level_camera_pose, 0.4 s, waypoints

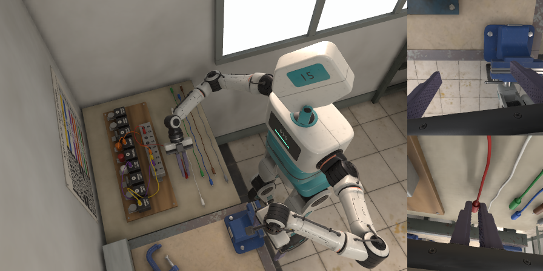R -121 1538 757, 21 72 -67, 95 1 31, 13. L 196 1296 369, 0 100 0, -45 0 89, 128. Base. Camera 1576, -2 85 53, 100 2 0
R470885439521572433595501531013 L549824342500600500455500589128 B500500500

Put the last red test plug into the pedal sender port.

R465863443512584448584519551000
